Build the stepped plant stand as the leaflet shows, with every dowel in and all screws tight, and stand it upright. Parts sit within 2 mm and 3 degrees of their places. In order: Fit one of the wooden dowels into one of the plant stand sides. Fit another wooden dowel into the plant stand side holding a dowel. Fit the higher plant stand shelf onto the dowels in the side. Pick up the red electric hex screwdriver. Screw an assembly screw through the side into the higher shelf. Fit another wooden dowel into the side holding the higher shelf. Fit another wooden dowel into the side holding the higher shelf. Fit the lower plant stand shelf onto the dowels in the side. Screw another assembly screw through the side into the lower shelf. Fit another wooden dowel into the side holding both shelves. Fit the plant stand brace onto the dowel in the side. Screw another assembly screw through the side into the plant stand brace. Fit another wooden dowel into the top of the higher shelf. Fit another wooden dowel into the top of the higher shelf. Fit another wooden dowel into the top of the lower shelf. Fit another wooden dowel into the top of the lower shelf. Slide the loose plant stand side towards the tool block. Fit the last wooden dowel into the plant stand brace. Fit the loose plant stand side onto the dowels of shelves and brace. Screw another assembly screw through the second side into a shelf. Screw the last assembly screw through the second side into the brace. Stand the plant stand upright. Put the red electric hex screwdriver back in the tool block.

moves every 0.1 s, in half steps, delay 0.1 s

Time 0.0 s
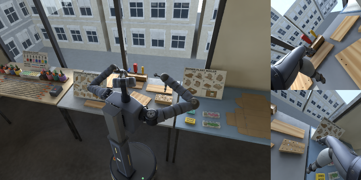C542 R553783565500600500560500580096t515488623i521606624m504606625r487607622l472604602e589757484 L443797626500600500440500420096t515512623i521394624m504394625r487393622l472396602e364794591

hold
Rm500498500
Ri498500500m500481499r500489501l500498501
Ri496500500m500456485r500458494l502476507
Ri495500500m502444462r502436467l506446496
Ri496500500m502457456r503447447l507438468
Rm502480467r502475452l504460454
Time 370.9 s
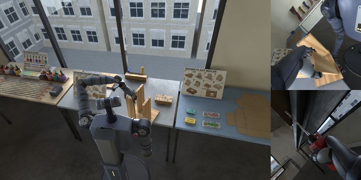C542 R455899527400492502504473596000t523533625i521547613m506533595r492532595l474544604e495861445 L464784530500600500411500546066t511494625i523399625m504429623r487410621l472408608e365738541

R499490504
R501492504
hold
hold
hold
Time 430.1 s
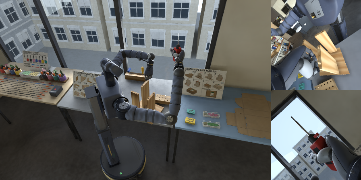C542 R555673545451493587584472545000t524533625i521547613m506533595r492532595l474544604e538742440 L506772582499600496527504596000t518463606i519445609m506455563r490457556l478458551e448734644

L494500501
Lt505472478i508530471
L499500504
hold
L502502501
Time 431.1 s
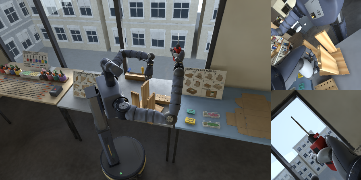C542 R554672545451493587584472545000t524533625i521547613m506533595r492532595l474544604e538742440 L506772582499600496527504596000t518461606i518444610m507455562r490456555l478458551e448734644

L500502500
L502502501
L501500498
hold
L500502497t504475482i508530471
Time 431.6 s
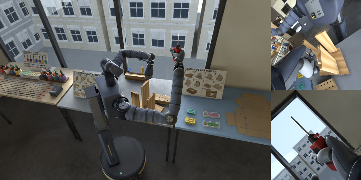C542 R554672545451493587584472545000t524533625i521547613m506533595r492532595l474544604e538742440 L506772582499600496527504596000t518461606i519444610m507455562r490456555l478458551e449734644

L500504500t503479486i507527475l500499499
L499506502t502483489i506525479m500499498r500499498
Lt502486492i505522482m500499499
L499508502t503483490i506524480r499500500
L499510502t503479487i506525477m500501501l501500501
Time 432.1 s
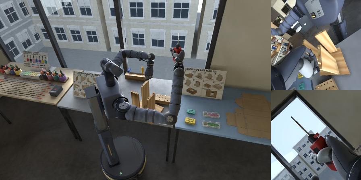C542 R554672545451493587584472545000t524533625i521547613m506533595r492532595l474544604e538742440 L506772582499600496527504596000t518463606i519445609m507454561r490456554l478457550e449734644

Lt504475484i507527475
R499498502 Lt505473481i508528471m500501501
Lt505472480i508529470m500500501
L499508502l500501500
Li508530469r500501500
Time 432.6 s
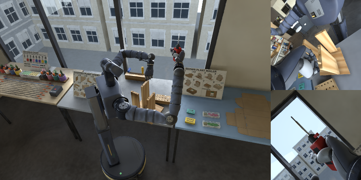C542 R555672545451493587585472545000t524533625i521547613m506533595r492532595l474544604e538742440 L506772582499600496527504596000t517462606i519444609m507455562r489456555l478457550e449734644

hold
Lt505475482i509531468
L497508503
L499508502
L499508502499500502500
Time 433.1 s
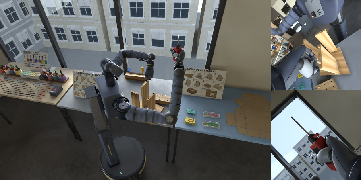C542 R555672545451493587584472545000t524533625i521547613m506533595r492532595l474544604e538742440 L507773582499600496527504596000t517459605i518442610m507455562r489457555l477458550e449734643

L497508503t505477484i509532467
hold
L497506503t506479486
L499506502
L497506503497498500500
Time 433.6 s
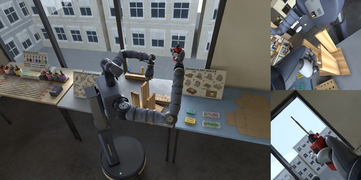C542 R555672545451493587584472545000t524533625i521547613m506533595r492532595l474544604e538742440 L507774581498600495527505596000t516457604i518442610m507455562r489457555l477458550e449735643

L497506503t506480488i509533466
L497506503
hold
L499504502498500499500t506482491
L498504499t504487493i507527476
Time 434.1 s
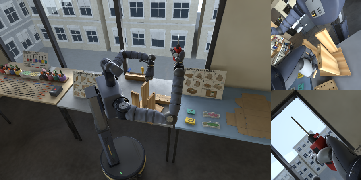C542 R555672545451493587584472546000t524533625i521547613m506533595r492532595l474544604e538742440 L507775582498600494526506596000t518447594i520450606m507455562r489457555l477458550e449736644

L498506499t503492501i505520482
L500498500t503493502i505519484r500500501l501500501
Lt502497505i504514488m500500501
Lt501500506i503511490m500501502r500500502l501500502
Lm500501503l501501502
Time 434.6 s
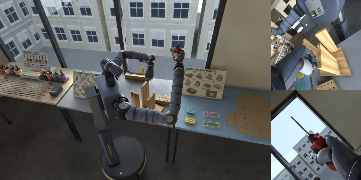C542 R555672545451493587584472546000t524533625i521547613m506533595r492532595l474544604e538742440 L507776581499600493526507596000t519445593i520453607m507455563r489457556l478458551e449736644

Li503512489r500501502
Lt501500506i503511490m500499499r500500499l500500499
Lt501503508i502509493m500500497r500499498l500499498
Lt500505509i501506495m500500497
L498502499t500507510i501504496m500499497r500499498l500499498
